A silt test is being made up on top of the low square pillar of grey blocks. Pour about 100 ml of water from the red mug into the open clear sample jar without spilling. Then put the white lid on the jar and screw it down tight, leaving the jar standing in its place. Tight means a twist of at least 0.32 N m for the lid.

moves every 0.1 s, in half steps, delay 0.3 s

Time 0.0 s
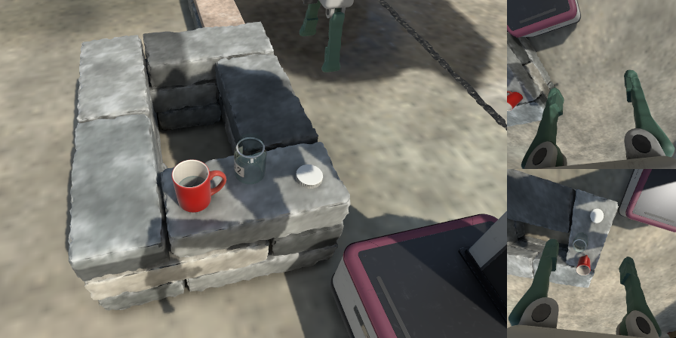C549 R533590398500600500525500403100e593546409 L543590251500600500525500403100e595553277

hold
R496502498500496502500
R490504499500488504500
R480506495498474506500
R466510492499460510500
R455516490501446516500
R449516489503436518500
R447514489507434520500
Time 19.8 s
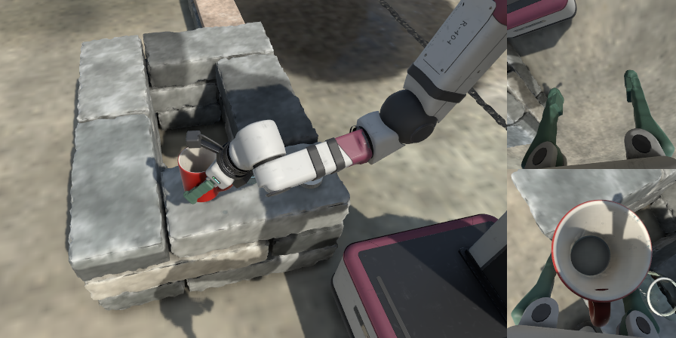C549 R479653373447581525544502590078e567597365 L543635251500600500525500403100e595598277

R487524511500464500500
R487528511500464500500
R489534511500466500500
R490538509500476500500
R494536504500486500500
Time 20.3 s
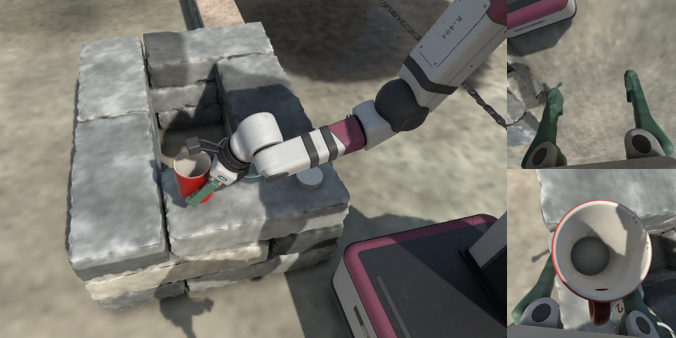C549 R475660376440580507511500599078e566597372 L543635251500600500525500403100e595598277

R498526500
R500512500
R500502498
R502500500
hold
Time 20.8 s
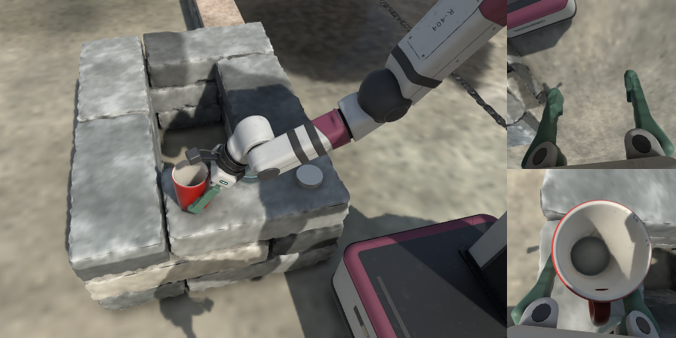C549 R473669378440580497495500600078e559594375 L543635251500600500525500403100e595598277

hold
R500500500500500500522
hold
hold
hold
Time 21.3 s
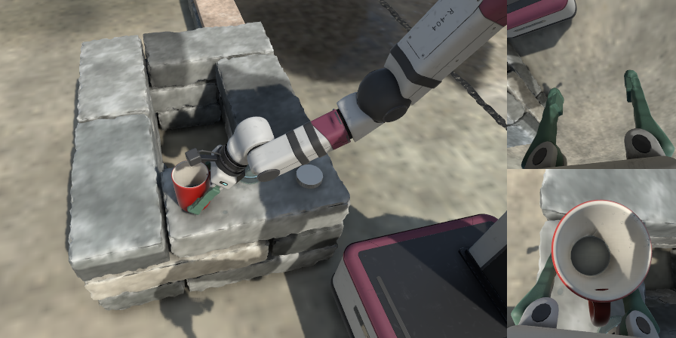C549 R473669378440580497495500600078e558594374 L543635251500600500525500403100e595598277

R502500500
hold
R502498500
R502486500
R506468500
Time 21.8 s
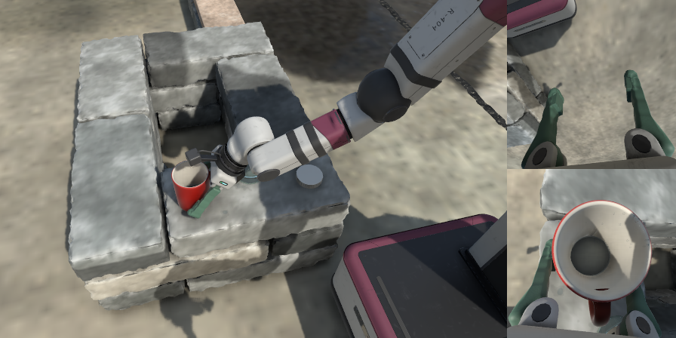C549 R473669378440580497495500600100e558594374 L543635251500600500525500403100e595598277

R508440502
R514418501
R524406503
R536408508500500498500
R559428515499502490500
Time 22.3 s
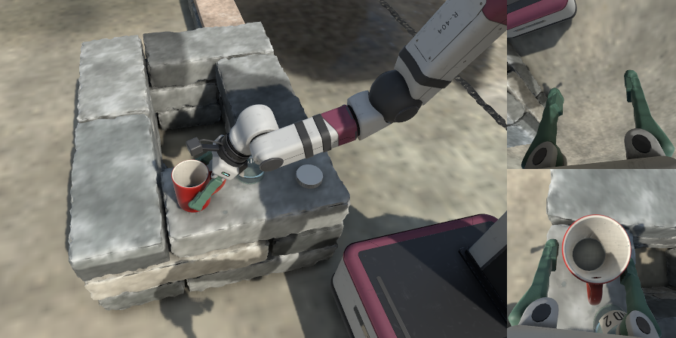C549 R475659378440580497495500600100e564596377 L543635251500600500525500403100e595598277

R581452520501502482500
R591478525501504474500
R596496527500506466500
R593506525500506464500
R587508525500506464500
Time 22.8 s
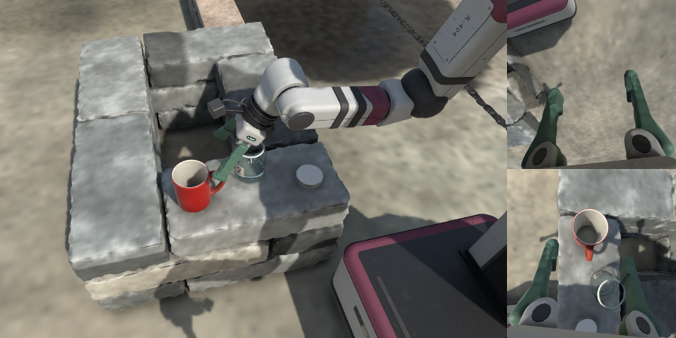C549 R490640381447585498497500600100e579599383 L543635251500600500525500403100e595598277

R587508525500506462500
R589506525498508462500
R595508525498506464500
R598514527498506466500
R591534525499504474500
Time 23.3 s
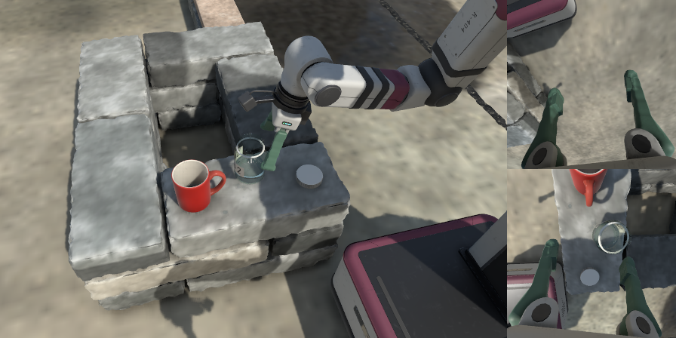C549 R515641388477597500503500600100e587599390 L543635251500600500525500403100e595598277

R577556522499502484500
R551576515500502492500
R524584507
R508568502
R502542500
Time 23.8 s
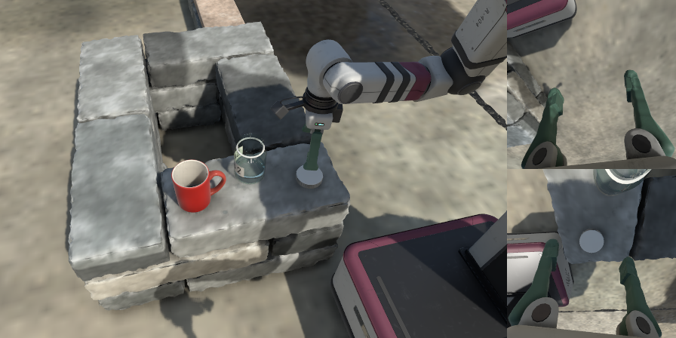C549 R539651395499600500507500600100e599596397 L543635251500600500525500403100e595598277

R500518500
R500504500
hold
hold
R500512500500500500490
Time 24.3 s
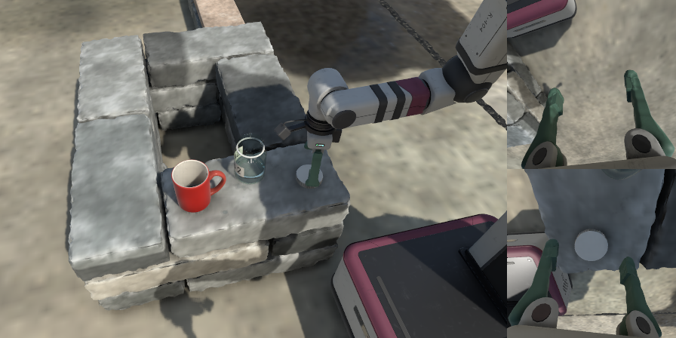C549 R540664395500600500507500600100e601598392 L543635251500600500525500403100e595598277

R500526500
R500536500
R500538500
R500530500
R500520500
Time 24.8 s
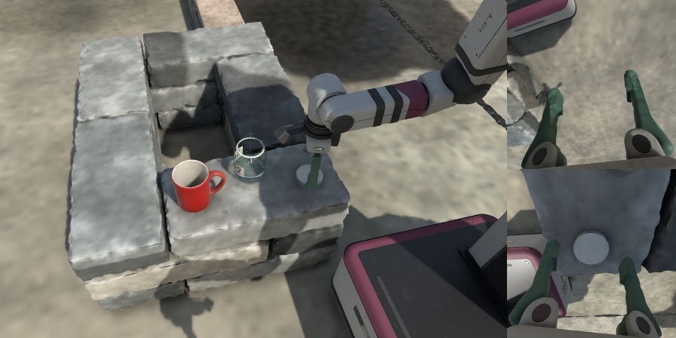C549 R540667395500600500507500600095e600598391 L543635251500600500525500403100e595598277

R500510500
hold
hold
R500498500502500500460
R500500500502500500460
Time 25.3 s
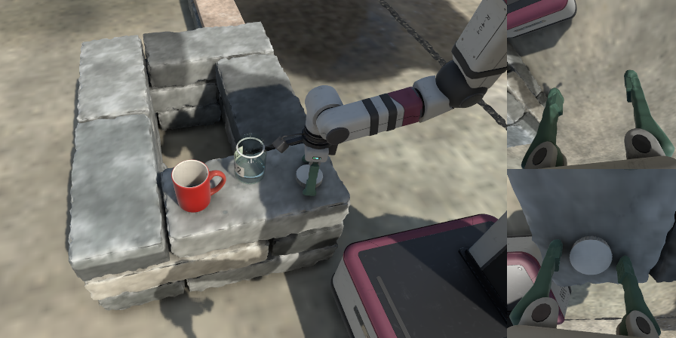C549 R540674395500600500507500600090e598599390 L543635251500600500525500403100e595598277

R500500500500500500460
hold
R500500500500500500460
R500500500500500500460
R500500500500500500460
